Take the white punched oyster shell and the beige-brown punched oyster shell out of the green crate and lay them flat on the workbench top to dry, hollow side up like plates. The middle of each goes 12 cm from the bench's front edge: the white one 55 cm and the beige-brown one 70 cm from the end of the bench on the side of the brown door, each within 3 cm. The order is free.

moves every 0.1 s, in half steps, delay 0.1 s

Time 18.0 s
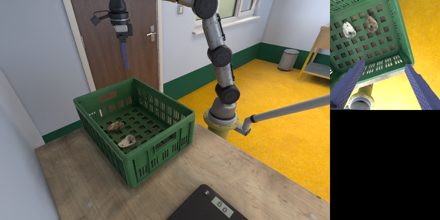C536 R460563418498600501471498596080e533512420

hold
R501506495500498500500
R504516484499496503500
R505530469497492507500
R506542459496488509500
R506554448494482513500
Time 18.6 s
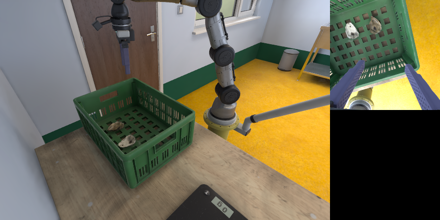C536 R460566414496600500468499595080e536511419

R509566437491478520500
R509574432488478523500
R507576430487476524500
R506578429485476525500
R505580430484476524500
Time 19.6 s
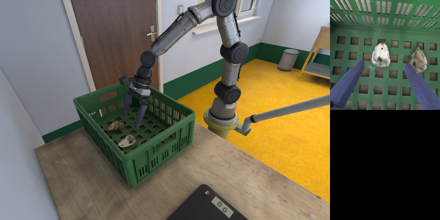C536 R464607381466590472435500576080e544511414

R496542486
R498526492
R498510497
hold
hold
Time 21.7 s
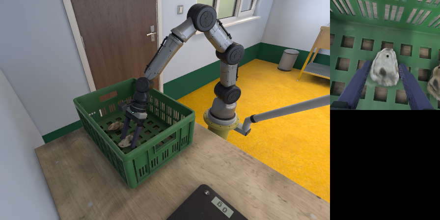C536 R460628373467589468430500571054e529520408

R500498500500500500490
R500488500500500500490
R501474502500500500490
R505456504
R509442507
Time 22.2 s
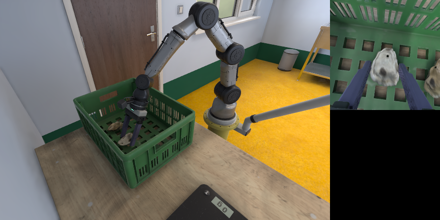C536 R460625373467589468430500571053e531519409

R513432513
R516432516
R515442514
R511458510
R506476506
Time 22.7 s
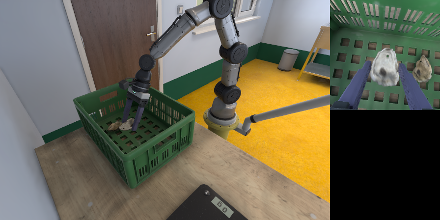C536 R464607377467588468430500571053e542512413

hold
hold
hold
R504484500
R511466498500498500500
R520452495500496500500
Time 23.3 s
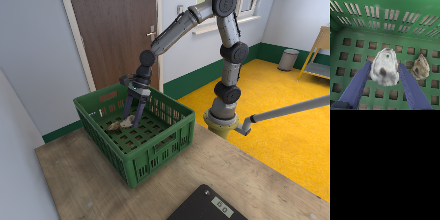C536 R464604377467589468430500571053e545511414

R532446488500494500500
R549444478500492500500
R566444470499488498500
R579448465501486497500
R589454461501482497500
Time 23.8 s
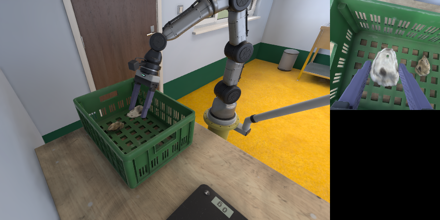C536 R476590373469588465425500566053e559507417

R594462458501480497500
R597470459502478499500
R600478461502476499500
R603486462499474498500
R606496463501472497500
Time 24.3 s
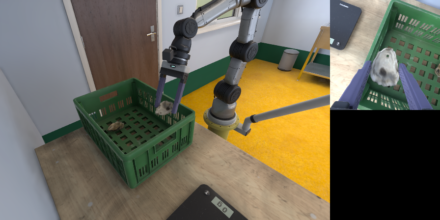C536 R502580363476589462414499551053e576506425

R605508465501470497500
R604524468501468497500
R599540471501470497500
R590558475501472497500
R579574481501474497500
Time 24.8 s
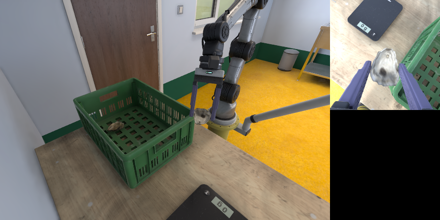C536 R530584355488590458404499526053e582508436

R564586486499480498500
R549596489500484500500
R535600493500488500500
R526598496499492498500
R517590497499496498500
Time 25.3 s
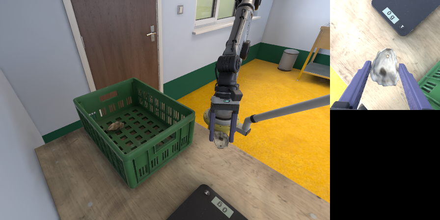C536 R546608352496590457400499509054e575508431

R509578499500496500500
R504562500
R503550501
R501538502
R500524500
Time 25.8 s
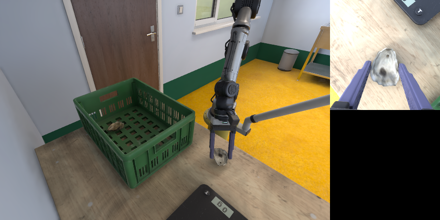C536 R549627351498590457400500506054e569514420

R500512500
R501504502500500500526
hold
R500500500
hold
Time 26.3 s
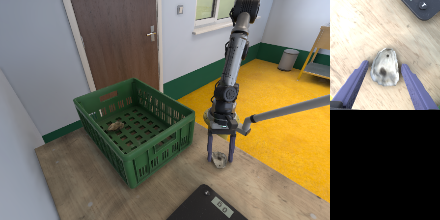C536 R549631352498590457400500506072e569517419

hold
hold
R501484502
R500468504
R499452505
R497438507500502500500
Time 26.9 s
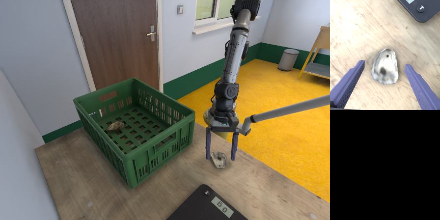C536 R549628352498590457400500506080e570514421

R496424509500504500500e527474554
R492412510500506500500e536488569
R484402512500508500500
R476400514500510500500
R465402516500516500500
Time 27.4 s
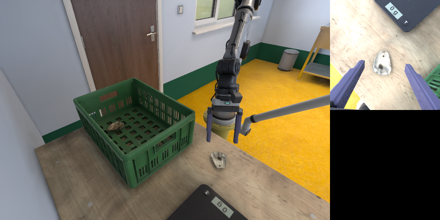C536 R547606355496590457400500510080e577509436

R455408518500520500500
R438422521498526501500
R422438525498532501500
R413460531498536501500
R408478534498536501500
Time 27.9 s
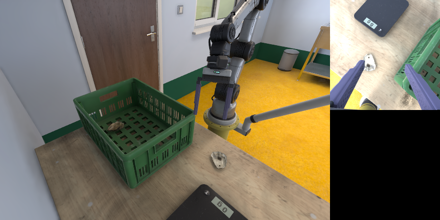C536 R534584359488589457404500528080e586509441

R403494537499536503500
R401506540499538503500
R402518542499536503500
R401524545499534503500
R403528548499532503500
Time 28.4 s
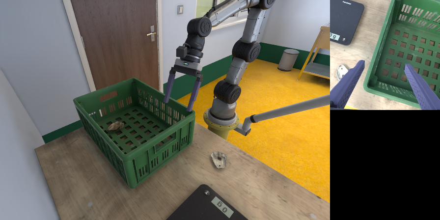C536 R509581369473589462419501559080e584507429

R406530549499530503500
R409536550499528503500
R409538550499526503500
R411542550499524503500
R414546551500522504500
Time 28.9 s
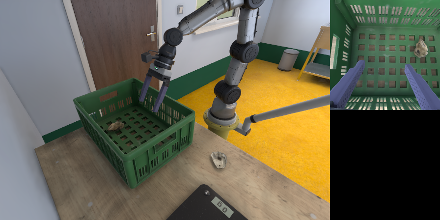C536 R480589383462588471440501580080e568506421

R417550552500520504500
R420554550499518503500
R426560544501516502500
R434566537501512502500
R448564526501508502500
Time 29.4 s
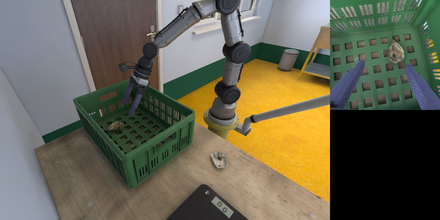C536 R458603395456587478456500590080e547510418

R464558514501506502500
R478546506
R487534501
R496520500
hold
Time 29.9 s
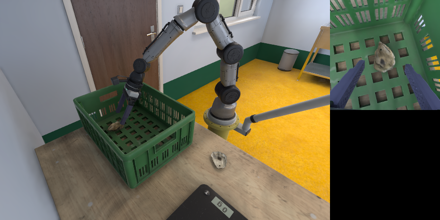C536 R448617399455587480460500592080e533516417

R500500500
hold
R499502498
R496510498
R491520496
R487528494
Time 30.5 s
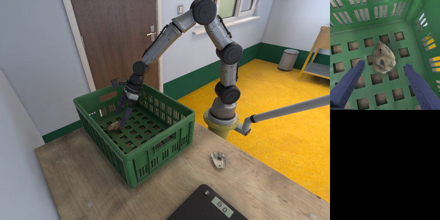C536 R448619399455587480460500592080e532517417

R484532493
R485530495
R487526494
R490518494500500500500
R493514497
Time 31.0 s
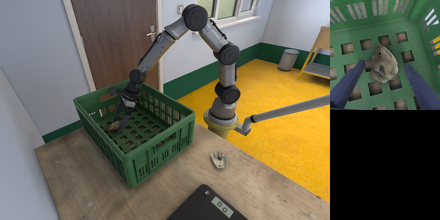C536 R444627397455587480460500592080e525521416

hold
R500502500
hold
R500500500500500500460
R500500500500500500460
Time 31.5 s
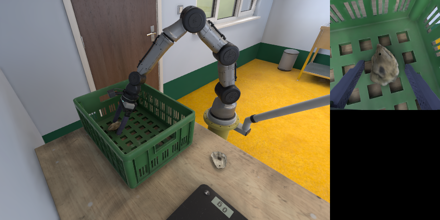C536 R443628397455587480460500592080e523522415

R500500500500500500460
R500500500500500500460
R500500500500500500490
R500500500500500500490
R500492500500500500490
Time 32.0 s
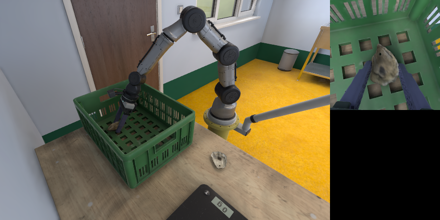C536 R443628397455587480460500592051e523522415

R500480500
R503464501
R508448502
R515438505
R520432509
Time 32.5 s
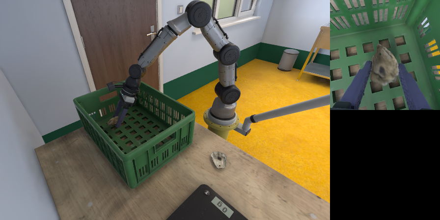C536 R445619397455587480460500591051e527518416

R522436510
R518450508
R510468506
R504486502
hold
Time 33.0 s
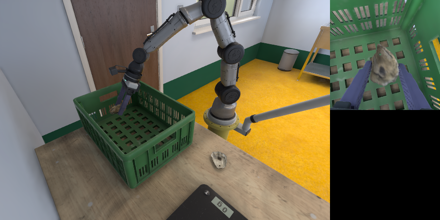C536 R449606399455587480460500592051e538512418

R500500500
hold
R503492498
R508476498
R516460493500498500500
R529450485500494500500
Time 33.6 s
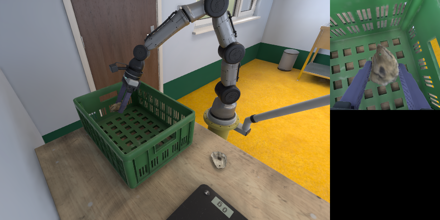C536 R450602399455587480460500591051e541511418

R542444473500490500500
R558442461499488498500
R568446450499484498500
R577452442499480498500
R584458438502476499500
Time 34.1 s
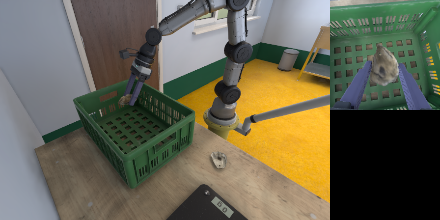C536 R463589391457587476451500587051e557507418

R588466436502474499500
R589474435499472498500
R591482434499470498500
R592488431501466497500
R592494431501464497500
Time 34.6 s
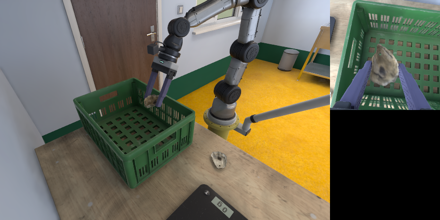C536 R490580372465588466429499571051e574506423

R595500432499464498500
R596508434499462498500
R594514435501460497500
R594520435501460497500
R592526436499462498500
